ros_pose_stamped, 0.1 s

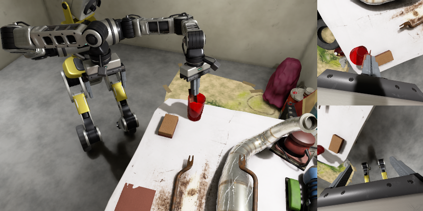R 476 -29 254, 0 0 -100, 0 -100 0, 110. L 566 291 184, 18 0 -98, 15 -99 3, 2. Camera 1112 -142 772, -64 32 -70, 45 89 -1
right_pose: {position: {x: 0.4764, y: -0.0285, z: 0.2537}, orientation: {x: -1.000, y: 0.000, z: 0.000, w: 0.000}}
right_gripper: {position: 0.1100}
left_pose: {position: {x: 0.5665, y: 0.2905, z: 0.1839}, orientation: {x: 0.993, y: 0.074, z: 0.091, w: 0.006}}
left_gripper: {position: 0.0019}

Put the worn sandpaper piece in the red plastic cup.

right_pose: {position: {x: 0.4765, y: -0.0286, z: 0.2536}, orientation: {x: -1.000, y: 0.000, z: 0.000, w: 0.000}}
left_pose: {position: {x: 0.5477, y: 0.3141, z: 0.1790}, orientation: {x: 0.994, y: 0.093, z: 0.060, w: -0.002}}
left_gripper: {position: 0.0003}
